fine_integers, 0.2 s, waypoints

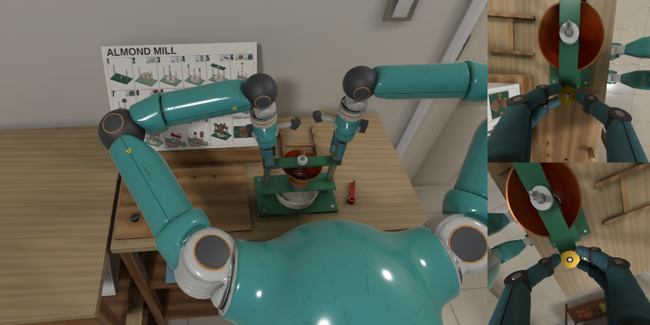R 403 -109 178, 1 -1 -100, 93 -36 1, 21, tips 0 -20 145, 12 18 146, -12 18 146. L 403 70 179, 4 -16 -99, -100 3 -4, 20, tips 0 19 145, 12 -18 146, -12 -19 146. Base. Camera -191 207 890, 63 -8 -77, -9 -100 2
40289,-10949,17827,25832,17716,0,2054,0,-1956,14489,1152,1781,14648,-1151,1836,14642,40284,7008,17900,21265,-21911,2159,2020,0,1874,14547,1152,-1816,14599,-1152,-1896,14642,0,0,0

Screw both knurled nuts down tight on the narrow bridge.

40463,-10848,17818,30717,6376,78,601,0,-576,13954,1151,763,14303,-1152,813,14319,40470,7076,17709,11036,-27983,1423,645,0,483,13998,1151,-861,14292,-1151,-765,14256,-58,-22,0
